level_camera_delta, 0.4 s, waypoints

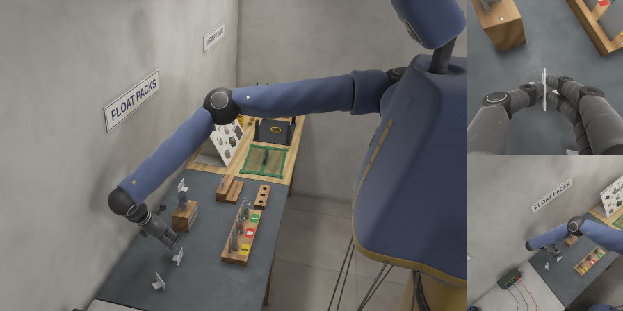R -210 1026 1121, 40 85 34, 73 -7 -68, 0, tips 0 -12 176, 15 8 178, -15 9 178. Base. Camera 1103, 1 50 87, 100 -3 0

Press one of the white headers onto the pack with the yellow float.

R540490510500553499501t500506498i500495498m500496498 B500501500
